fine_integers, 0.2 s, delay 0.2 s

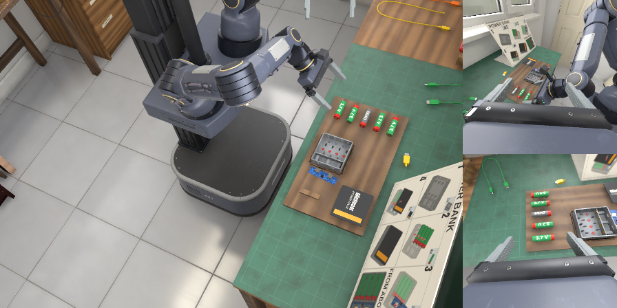R 468 7 93, 68 1 -73, 1 -100 0, 110. L 407 101 301, 33 -85 -42, -92 -38 4, 110. Base. Camera 750 -836 1270, -34 38 -86, 87 46 -15
46771,661,9254,-29178,-66,-11524,11000,40671,10112,30140,18577,-12146,11609,11000,0,0,0

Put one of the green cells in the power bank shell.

48205,124,8041,-29176,-104,-11691,8000,40676,10105,30133,18575,-12147,11614,11000,-12,2,-5
